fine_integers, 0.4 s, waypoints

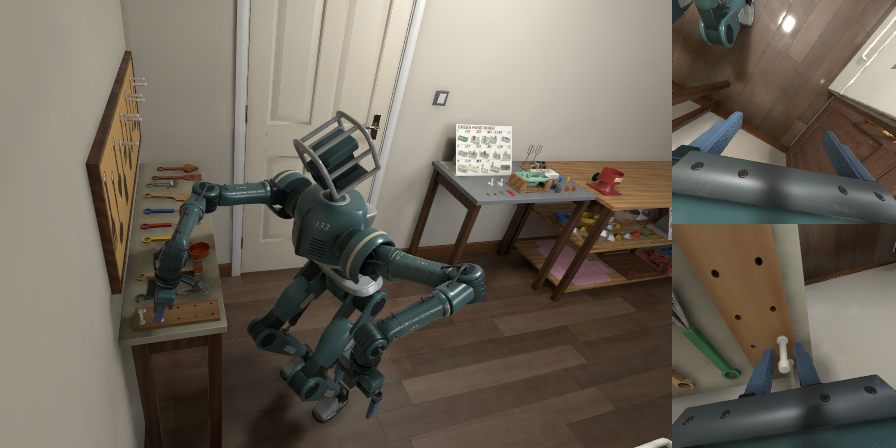R 603 -52 42, 23 -10 -97, 38 93 0, 28. L 317 471 57, 0 0 -100, 0 100 0, 110. Base. Camera 860 816 961, -61 -58 -54, -75 64 15
60297,-5153,4179,5593,28373,-713,2821,31717,47126,5740,6,31413,12,11000,0,0,0

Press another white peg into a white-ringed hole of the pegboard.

60294,-5154,4179,5592,28373,-708,21,31730,47147,5767,9,31416,10,11000,2,-1,0
